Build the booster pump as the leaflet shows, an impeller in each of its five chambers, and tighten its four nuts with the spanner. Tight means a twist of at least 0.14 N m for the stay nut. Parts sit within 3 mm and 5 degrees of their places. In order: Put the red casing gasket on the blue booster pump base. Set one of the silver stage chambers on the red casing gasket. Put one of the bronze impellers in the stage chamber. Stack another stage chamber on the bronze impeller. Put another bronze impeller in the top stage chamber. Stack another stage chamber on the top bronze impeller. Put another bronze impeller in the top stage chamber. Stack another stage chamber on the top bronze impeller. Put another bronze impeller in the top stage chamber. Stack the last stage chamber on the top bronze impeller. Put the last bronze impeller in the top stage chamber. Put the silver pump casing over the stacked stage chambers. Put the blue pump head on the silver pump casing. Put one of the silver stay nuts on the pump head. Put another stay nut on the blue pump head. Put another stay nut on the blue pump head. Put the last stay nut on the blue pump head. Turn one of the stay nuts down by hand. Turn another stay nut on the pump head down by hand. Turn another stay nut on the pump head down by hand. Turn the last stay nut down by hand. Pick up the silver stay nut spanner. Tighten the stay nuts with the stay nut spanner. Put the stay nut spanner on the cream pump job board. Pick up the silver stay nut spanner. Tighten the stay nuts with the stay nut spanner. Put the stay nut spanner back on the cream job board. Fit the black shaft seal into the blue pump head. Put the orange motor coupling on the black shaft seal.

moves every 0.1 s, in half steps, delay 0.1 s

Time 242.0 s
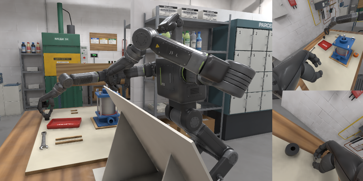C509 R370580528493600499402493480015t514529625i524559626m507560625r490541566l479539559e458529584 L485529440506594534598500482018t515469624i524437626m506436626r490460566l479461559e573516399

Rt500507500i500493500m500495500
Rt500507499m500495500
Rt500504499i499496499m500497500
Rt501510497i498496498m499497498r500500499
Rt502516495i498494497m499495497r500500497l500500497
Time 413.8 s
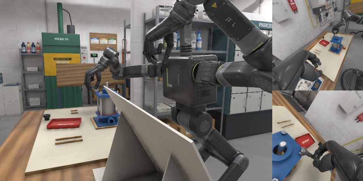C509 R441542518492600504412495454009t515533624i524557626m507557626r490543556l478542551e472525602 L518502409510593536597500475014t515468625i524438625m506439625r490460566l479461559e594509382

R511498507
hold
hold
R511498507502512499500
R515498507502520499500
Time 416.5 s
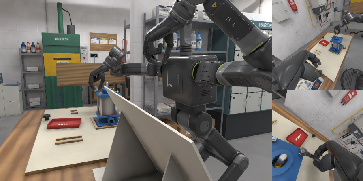C509 R446542520494600507401495487009t515534624i524558626m507559627r490543556l478542551e470518596 L518502409510593536597500475014t515468625i524438625m506439625r490460566l479461559e594509382

R494498500500476500500
R494498500500484500500
R496498499500492500500
hold
R501498502
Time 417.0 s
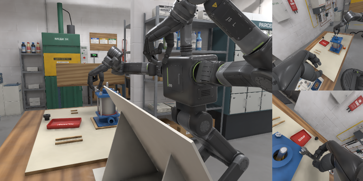C509 R445542520493600506404495472009t516532625i524556626m507556626r490543556l478542551e471517600 L518502409510593536597500475014t515468625i524438625m506439625r490460566l479461559e594509382

hold
Rt501511497i499496499m499493496
R499498503500498500500
R499498504
R500498506500502500500
R501498508
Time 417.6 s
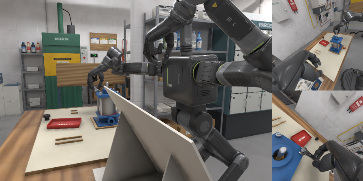C509 R444542520493600506404495471009t516532625i523556626m507556625r490543556l478542551e471517601 L518502409510593536597500475014t515468625i524438625m506439625r490460566l479461559e594509382

R498498507
R498498507
hold
R499498504
hold
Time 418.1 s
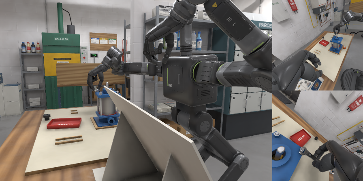C509 R444542521493600506404495472009t516532625i523556626m507556625r490543556l478542551e472517601 L518502409510593536597500475014t515468625i524438625m506439625r490460566l479461559e594509382

hold
R496498508
R494498513t500512496
R491498518
R493498517
R493498515
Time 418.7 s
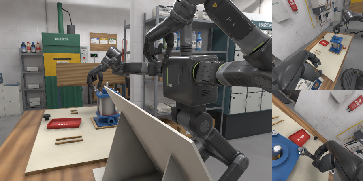C509 R443542522493600506404495472009t516532625i523556626m507556625r490543556l478542551e472517603 L518502409510593536597500475014t515468625i524438625m506439625r490460566l479461559e594509382

R494498513
Rm499494497
R499498504
hold
hold
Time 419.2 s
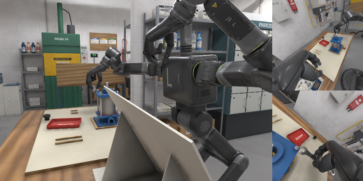C509 R442542525494600506404495472009t516532624i523557626m506556625r490543556l478542551e473518605 L518502409510593536597500475014t515468625i524438625m506439625r490460566l479461559e594509382

R501492502
R501486502
R501476502
R503470501500498500500t499511497m500494498
R501462497500490500500
R502456493500482500500
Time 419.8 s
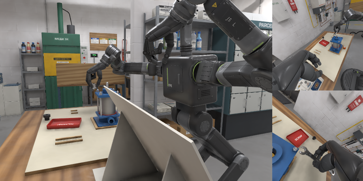C509 R442538525493600506404495472009t516532624i523557626m506556625r490543556l478542551e473516604 L518502409510593536597500475014t515468625i524438625m506439625r490460566l479461559e594509382

R500456481499472498500e498478494
R500458470499466498500
R499466460499460498500
R499474456497458499500
R499484456497458499500
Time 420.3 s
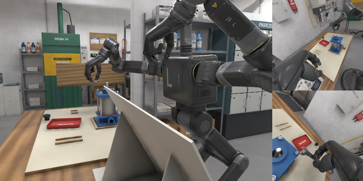C509 R441529519493600505413497450009t515532624i523557626m507556626r490543556l478542551e472512602 L518502409510593536597500475014t515468625i524438625m506439625r490460566l479461559e594509382

R498488458500460500500
R498492458500460500500
R499494460499460498500
R500496460499458498500
R499498462499458498500
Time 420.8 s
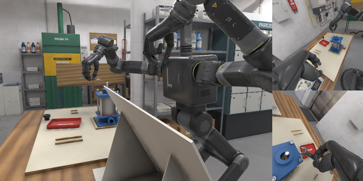C509 R441527508493600502435498424009t515532624i523557626m507556626r490543556l478542551e469513596 L518502409510593536597500475014t515468625i524438625m506439625r490460566l479461559e594509382

R499500462499458498500
R499502462499460498500
R499502460500460500500
R499504460500460500500
R499504462500458500500
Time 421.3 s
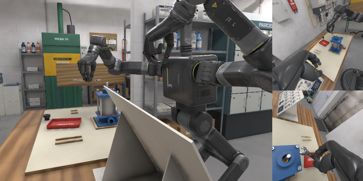C509 R440527497494600501469499405009t515532624i523557626m507556626r490543556l478542551e466515585 L518502409510593536597500475014t515468625i524438625m506439625r490460566l479461559e594509382

R499506462500458500500e492498458
R499508460500460500500e492498454
R500510460500460500500
R500514458500458500500
R500518458500458500500
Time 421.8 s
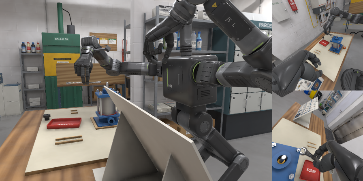C509 R440529487495600500500500400009t515532624i523557626m507556626r490543556l478542551e465516576 L518502409510593536597500475014t515468625i524438625m506439625r490460566l479461559e594509382

R500524458502460499500
R499530460502462499500
R500534470500468500500
R500536483500476500500
R502532495500486500500
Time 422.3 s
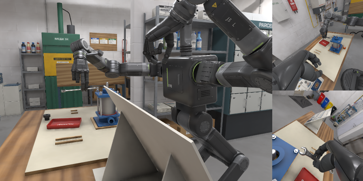C509 R439536477496600499532501405009t515532624i523557626m507556626r490543556l478542551e465518561 L518502409510593536597500475014t515468625i524438625m506439625r490460566l479461559e594509382

R500526500
R501514502
hold
hold
hold
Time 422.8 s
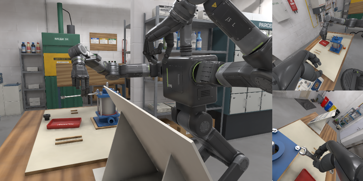C509 R439542476496600499538501407009t515532624i523557626m507556626r490543556l478542551e465521560 L518502409510593536597500475014t515468625i524438625m506439625r490460566l479461559e594509382

R503496503501498504500
R505496502503498509500
R507496502504500511500
R507498502503500509500
R505498502502500506500
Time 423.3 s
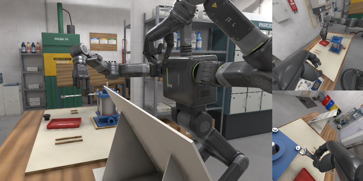C509 R440542475492600501538504408009t515532624i523557626m507556626r490543556l478542551e465520560 L518502409510593536597500475014t515468625i524438625m506439625r490460566l479461559e594509382

hold
hold
R501496504497502499500
R499496504495504498500
R500496506492506496500t501511497
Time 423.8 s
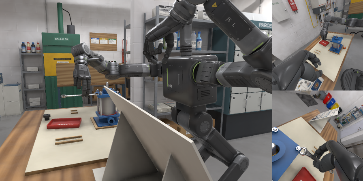C509 R440542475489599502538506408009t515532624i523557626m507556626r490543556l478542551e465520560 L518502409510593536597500475014t515468625i524438625m506439625r490460566l479461559e594509382

R498496507492506496500
hold
hold
hold
hold
hold
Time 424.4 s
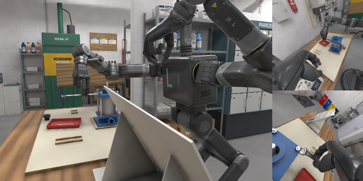C509 R440542476492600498535501406009t515532624i523557626m507556626r490543556l478542551e465522563 L518502409510593536597500475014t515468625i524438625m506439625r490460566l479461559e594509382

R505500502513498506500
R509502501522498509500
R509500501520498508500
R508498504
R506498506
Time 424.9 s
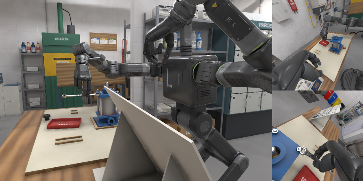C509 R441542476487599508536512407009t515532624i523557626m507556626r490543556l478542551e465519559 L518502409510593536597500475014t515468625i524438625m506439625r490460566l479461559e594509382

hold
R506498506
hold
hold
R506496504
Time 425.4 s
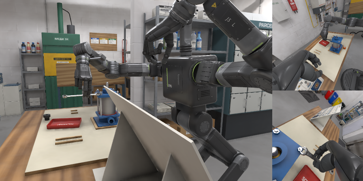C509 R441542477487599509536513407009t514532624i523557626m507556626r490543556l478542551e465519560 L518502409510593536597500475014t515468625i524438625m506439625r490460566l479461559e594509382

hold
hold
R504496505500500500500
hold
R501496504
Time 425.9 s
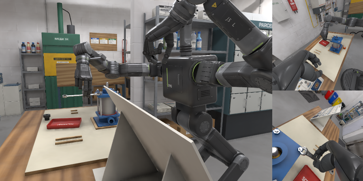C509 R441542477487599509535513407009t514532624i523557626m507556626r490543556l478542551e465519560 L518502409510593536597500475014t515468625i524438625m506439625r490460566l479461559e594509382

hold
hold
R503498501
R504498499
R506498500
R505498502
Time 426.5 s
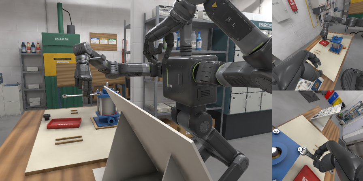C509 R441542477487599509535513407009t514532624i523557626m507556626r490543556l478542551e465519560 L518502409510593536597500475014t515468625i524438625m506439625r490460566l479461559e594509382

R505498507
Rt503511497i500496498m499493496
hold
hold
hold
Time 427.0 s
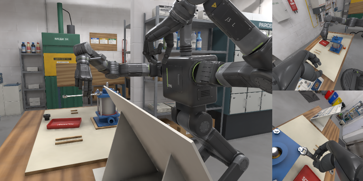C509 R441543477487599509535513407009t515532624i524556625m506556625r490543556l478542551e465519560 L518502409510593536597500475014t515468625i524438625m506439625r490460566l479461559e594509382

R501496502
R497496499
R494496496e500486489
R489496493e502488487
Ri499497499m499494498
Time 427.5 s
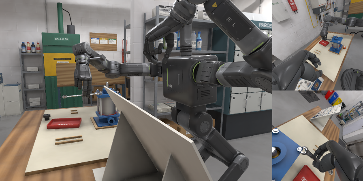C509 R441542476487599509536513407009t516532624i524556625m506556625r490543556l478542551e465518559 L519501409510593536597500475014t515468625i524438625m506439625r490460566l479461559e594509382

hold
Rt499507498i499496499
Rm500498499
hold
R501498502
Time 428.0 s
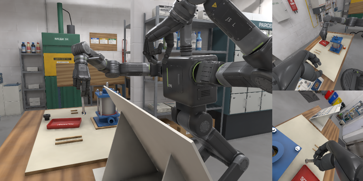C509 R440542475487599509536513407000t517540622i523552624m506552624r490543556l478542551e465517558 L518502409510593536597500475014t515468625i524438625m506439625r490460566l479461559e594509382

Rt499503499i500498499m500497499
hold
hold
Rt499504499
R501496504
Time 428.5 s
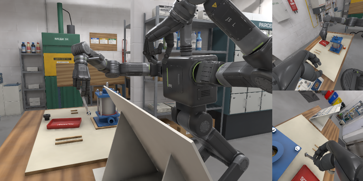C509 R440542475487599509535513407000t517540623i523551624m506551624r490543556l478542551e465517558 L518502409510593536597500475014t515468625i524438625m506439625r490460566l479461559e594509382

R498496505500502500500i499498500
R493496509500506500500
R489496510499508498500
R488496513501510497500i500497499m500497498
R484494516501512497500
